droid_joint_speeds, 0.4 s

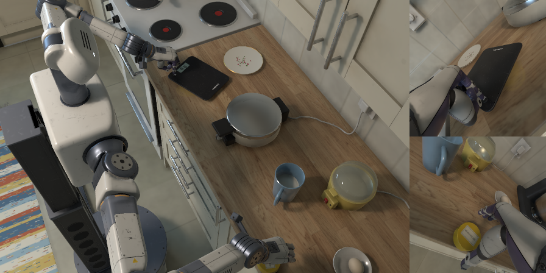R joints 61 106 -84 114 -109 32 -153, 407 -526 70, 0 0 -100, 100 -10 0, 96, tips 15 -12 123, 21 106 124, 4 106 125, -13 107 122, -28 104 102. L joints 22 87 -52 125 21 -27 62, 470 334 42, 25 -7 -97, -94 24 -26, 0, tips 21 -44 80, 18 -46 124, 6 -43 74, -10 -40 66, -22 -38 60. Torso joints 764. Base. Camera 31 -799 1291, 27 51 -82, 90 -45 1

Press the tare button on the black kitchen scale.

[0.00, 0.00, 0.00, 0.00, 0.00, 0.00, 0.00, 0.00, 0.000, 0.000, 0.000, 0.000, 0.000, 0.000, 0.000, 0.000, 0.000, 0.000, 0.000, 0.000, 0.000, 0.000, 0.000, -0.03, -0.03, -0.01, -0.03, -0.08, 0.01, 0.04, 1.00, 0.000, 0.000, 0.000, 0.000, 0.000, 0.000, 0.000, 0.000, 0.000, 0.000, 0.000, 0.000, 0.000, 0.000, 0.000, 0.000, 0.000, 0.000, 0.000]
